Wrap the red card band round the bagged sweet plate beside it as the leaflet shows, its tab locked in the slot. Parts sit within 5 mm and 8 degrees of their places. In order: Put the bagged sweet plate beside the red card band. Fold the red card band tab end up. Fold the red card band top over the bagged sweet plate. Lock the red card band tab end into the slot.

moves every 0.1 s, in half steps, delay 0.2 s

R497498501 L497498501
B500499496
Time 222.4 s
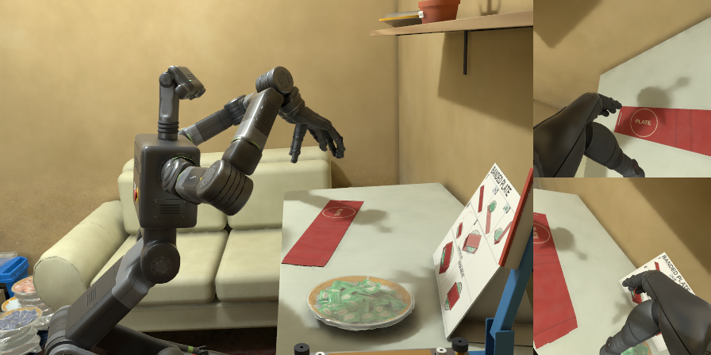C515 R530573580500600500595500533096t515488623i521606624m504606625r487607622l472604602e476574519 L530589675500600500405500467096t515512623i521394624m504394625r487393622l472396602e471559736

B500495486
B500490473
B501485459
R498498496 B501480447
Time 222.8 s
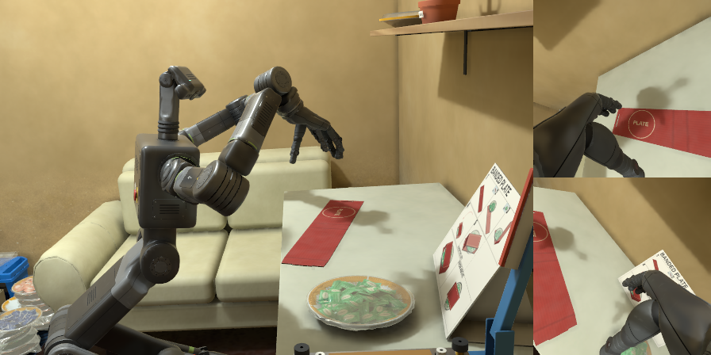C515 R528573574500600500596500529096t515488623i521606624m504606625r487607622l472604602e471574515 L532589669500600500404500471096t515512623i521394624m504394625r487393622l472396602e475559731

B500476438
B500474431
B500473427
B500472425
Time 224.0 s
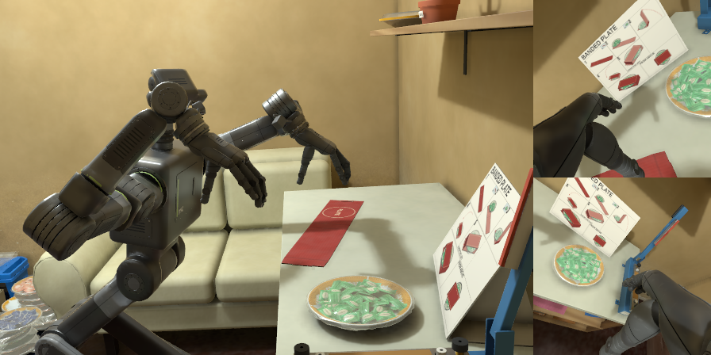C515 R479573493500600500597500475096t515488623i521606624m504606625r487607622l472604602e401573472 L532589572500600501403500525096t515512623i521394624m504394625r487393622l472396602e516559656

hold
hold
hold
hold
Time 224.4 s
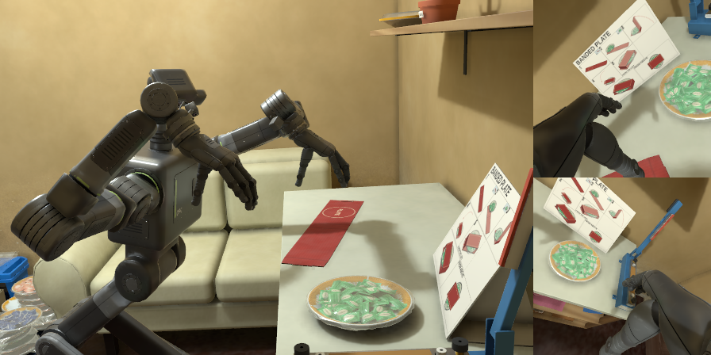C515 R479573492500600500597500474096t515488623i521606624m504606625r487607622l472604602e400573472 L532589571500600500403500526096t515512623i521394624m504394625r487393622l472396602e517559655

hold
hold
hold
hold
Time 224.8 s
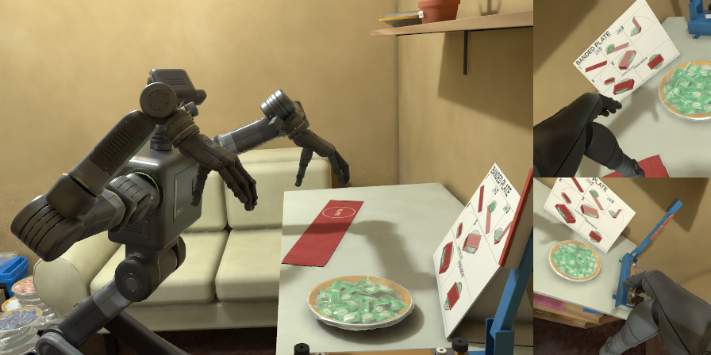C515 R478573492500600500597500474096t515488623i521606624m504606625r487607622l472604602e400574472 L532589570500600500403500526096t515512623i521394624m504394625r487393622l472396602e517559654

Li499500500m500504500
Li498500500m500524497r500516501l500505502
Li496500500m501551480r500544493l502529507
Li495500500m502555456r502563465l506558492
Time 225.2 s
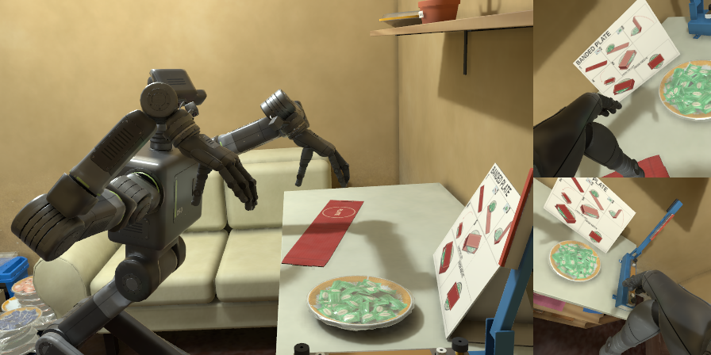C515 R478573492500600500597500474096t515488623i521606624m504606625r487607622l472604602e400574472 L532589571500600500403500526096t515512623i520394624m504401625r488396622l472397603e517559654

Lm502535456r503549448l507559464
Lm501513472r502521456l505535455
Lr501504480l501508465
Lm500502495l500500488
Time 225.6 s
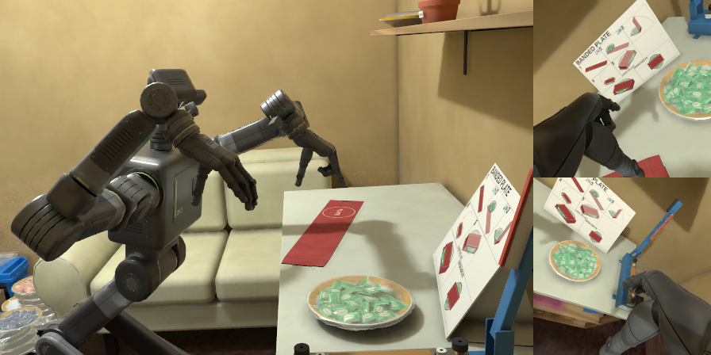C515 R478573492500600500597500474096t515488623i521606624m504606625r487607622l472604602e400574472 L532589571500600500403500526072t515512623i515396624m506455579r490460575l479462575e517559654

Lr500500498l500500495
Ri499500500m500496500 Lm500500497r500499495l501500497
Ri497500500m500476497r500484501l500495502 Lr500499496
Ri496500500m501449480r500456492l502471507 Lr500500498
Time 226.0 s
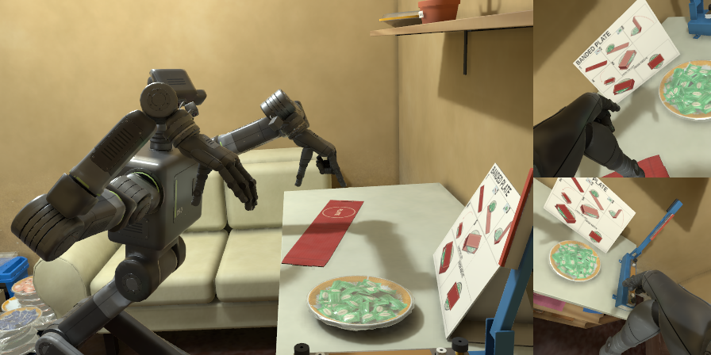C515 R478573492500600500597500474096t515488623i521606624m504606625r487607622l472604602e400574472 L532589571500600500403500526071t515512623i515396624m506457575r490460569l479462561e517559654

Ri495500500m502444456r502437465l506442491
Rm502464456r503451448l507441464
Rm501487472r502477457l505466455
Rl501492467
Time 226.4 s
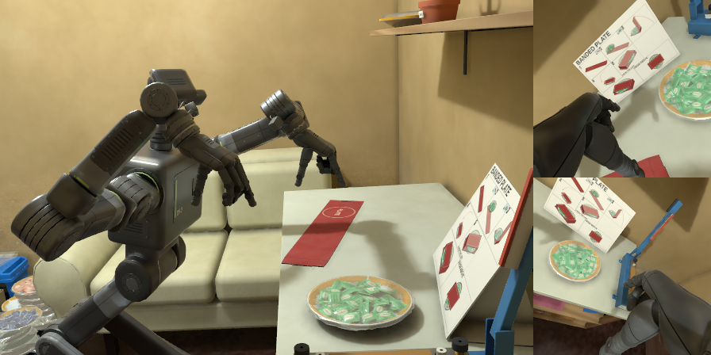C515 R478573492500600500597500474073t515488623i516605624m506546587r489543591l477547595e400574472 L532589571500600500403500526071t515512623i515396624m506456574r490460567l479461559e517559654

Rm500499495l500501486
Rr500500498
R499500502r500501496l501500497 L499500502
R502510501e512522496 L499512502e512538489
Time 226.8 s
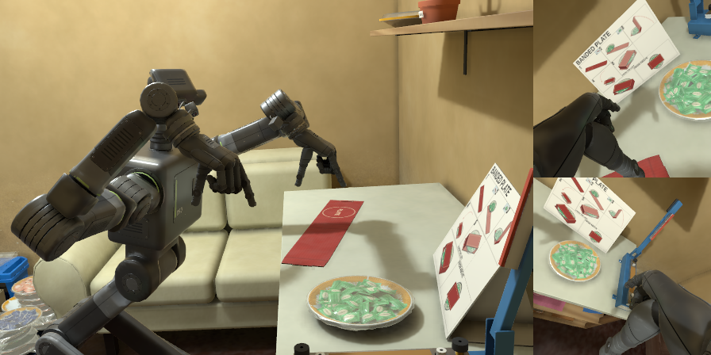C515 R478573492500600500597500474072t515488623i515605624m506544575r490539570l479539561e400574472 L532589571500600500403500526071t515512623i515396624m506456574r490460567l479461559e517559654

R503530502r500500498l500500499e524548492 L502532501e525578478
R504550501501500503500r500500499e534572489 L504552501501500503500e535610470
R504558501e531580490 L504560501e533614469
R502560501e528582490 L502562501e531616468
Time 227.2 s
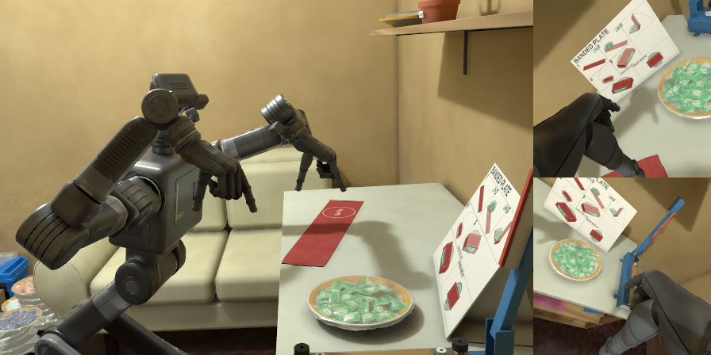C515 R479579492500600500597500474072t515488623i515605624m506543575r490540567l479539560e403582471 L532595570499600500403499526071t515512623i515396624m506456574r490460567l479461559e521572651

R498552503e526576491 L498556503e529604469
R494544505e530572491 L493546503e524578475
R492532504e540570491 L492532504e520548485
R492516504499500497500e547558491 L492512504499500497500e514520490
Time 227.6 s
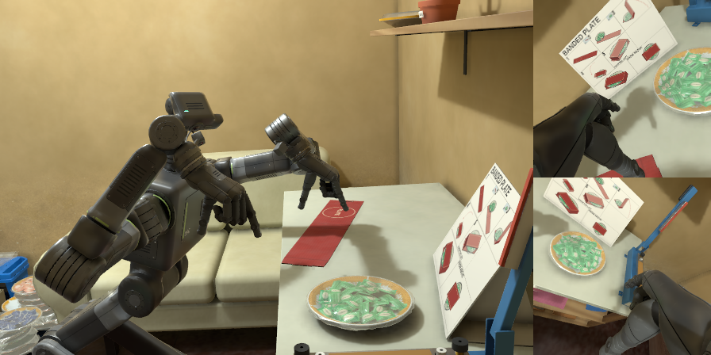C515 R479591491499600500597501474072t515488623i515605624m506543575r490540566l479539560e409597469 L533607570498600500403498526071t515512623i515396624m506456574r490460567l479461559e527592646

R492500504e535532495 L495498504e505500496
hold
hold
L498502503
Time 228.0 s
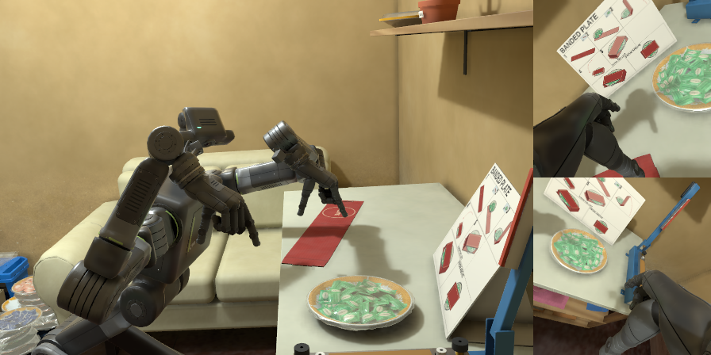C515 R478593492501600500597499474072t515488623i515605624m506543575r490540566l479539560e416605468 L532608570500600500403500526071t515512623i515396624m506456574r490460567l479461559e528594645

hold
hold
hold
hold
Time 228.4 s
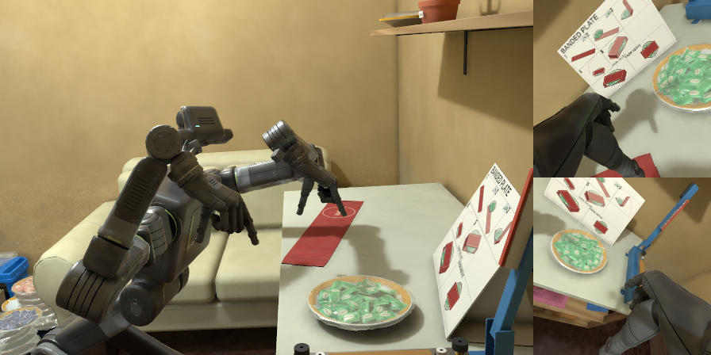C515 R478593492500600500597500474072t515488623i515605624m506543575r490540566l479539560e415605468 L532609571500600500403500526071t515512623i515396624m506456574r490460567l479461559e528594645

hold
hold
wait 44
R536522498509508497500 L523512480489508505500e503500517
R574548495518516491500 L551526457479516510500e505498532
